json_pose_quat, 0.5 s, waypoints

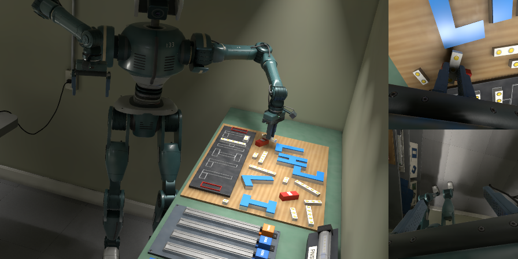R 406 -264 288, 0 0 -100, 0 -100 0, 110. L 257 541 62, -1 1 -100, 61 -80 -2, 17. Base. Camera 2158 -255 977, -89 20 -42, 17 98 12
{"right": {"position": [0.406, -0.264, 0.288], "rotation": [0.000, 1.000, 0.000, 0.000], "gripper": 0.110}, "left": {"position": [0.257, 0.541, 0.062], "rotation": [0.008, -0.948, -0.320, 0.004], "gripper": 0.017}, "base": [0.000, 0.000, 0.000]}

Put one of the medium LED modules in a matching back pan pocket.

{"left": {"position": [0.320, 0.384, 0.062], "rotation": [0.006, -1.000, -0.011, 0.005], "gripper": 0.011}}
